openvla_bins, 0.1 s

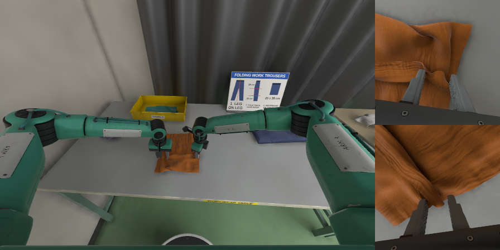R 62 162 720, 0 74 67, 42 -61 67, 32. L -136 172 703, -1 74 67, -100 -2 1, 39. Base. Head 0 42. Camera 632, 0 -74 -67

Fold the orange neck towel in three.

128 129 129 128 128 128 74 128 129 129 128 128 126 91 128 128 128 128 128
